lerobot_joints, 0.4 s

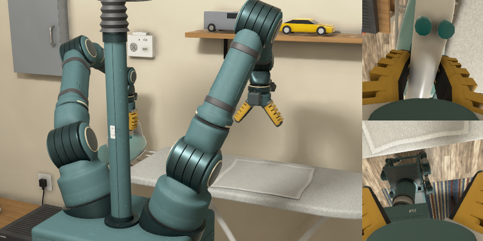R joints 0 12 6 111 -24 62 18, 473 -212 1113, 0 0 -100, 0 -100 0, 87. L joints 16 41 5 74 -26 64 -2, 631 358 1005, -1 0 -100, -1 -100 0, 25. Torso joints 115. Camera -1028 -663 1521, 87 42 -25, 43 -90 -1
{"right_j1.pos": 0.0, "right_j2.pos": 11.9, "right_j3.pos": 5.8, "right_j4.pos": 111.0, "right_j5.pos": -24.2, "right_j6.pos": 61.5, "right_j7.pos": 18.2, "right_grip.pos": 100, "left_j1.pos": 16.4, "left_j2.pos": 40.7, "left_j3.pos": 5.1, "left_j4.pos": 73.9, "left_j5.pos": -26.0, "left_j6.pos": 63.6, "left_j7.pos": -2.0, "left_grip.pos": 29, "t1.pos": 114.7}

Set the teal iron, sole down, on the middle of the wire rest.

{"right_j1.pos": 0.0, "right_j2.pos": 11.8, "right_j3.pos": 5.7, "right_j4.pos": 111.1, "right_j5.pos": -24.2, "right_j6.pos": 61.4, "right_j7.pos": 18.1, "right_grip.pos": 100, "left_j1.pos": 16.6, "left_j2.pos": 41.3, "left_j3.pos": 4.9, "left_j4.pos": 74.4, "left_j5.pos": -26.1, "left_j6.pos": 62.5, "left_j7.pos": -1.8, "left_grip.pos": 1, "t1.pos": 114.9}
